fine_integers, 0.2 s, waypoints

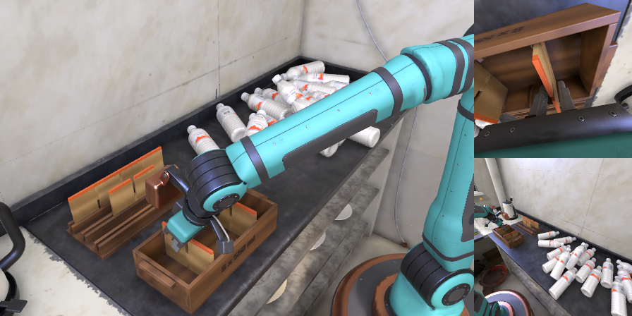R 601 359 80, 42 -10 -90, 23 97 0, 22. Camera 265 850 676, 33 -76 -55, -91 -41 1
60104,35857,7955,3163,26807,-702,2169

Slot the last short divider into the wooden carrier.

60147,35816,10390,3167,26741,-654,2969
